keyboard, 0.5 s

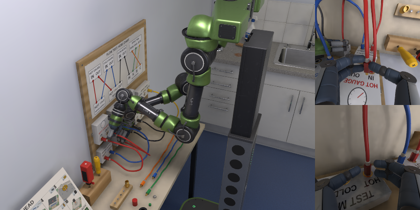R -211 1179 1445, -30 93 -23, -31 -33 -89, 26, tips 0 -22 130, 12 21 130, -12 21 130. L -231 1016 1293, -16 97 17, -39 10 -92, 7, tips 0 11 126, 12 -13 131, -12 -13 131. Base. Camera 2106, 0 54 84, 100 1 0

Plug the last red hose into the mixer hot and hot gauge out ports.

R> d18 r12 s3 k7 e13 x2 L> d2 r1 w8 k1 e1 x7
